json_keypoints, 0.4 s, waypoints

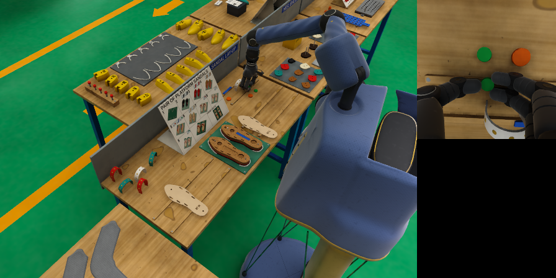R 633 -751 9, 0 0 -100, 17 99 0, 14, tips 0 -20 158, 15 17 161, -15 16 161. Base. Camera 52 930 1484, 30 -59 -74, -89 -46 0
{"arm": {"points": [632.6, -751.4, 129.4, 629.9, -768.0, 9.4, 635.7, -734.8, 9.4], "thumb": [0.0, -19.6, 157.9], "index": [15.2, 17.0, 160.6], "middle": [-15.2, 16.2, 160.5]}, "base": [0.0, 0.0, 0.000]}

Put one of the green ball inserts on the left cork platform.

{"arm": {"points": [631.2, -751.8, 135.3, 629.7, -767.6, 15.3, 635.3, -735.8, 15.3], "index": [15.2, 15.7, 159.5], "middle": [-15.2, 15.6, 159.7]}, "base": [-0.6, -0.1, 0.000]}
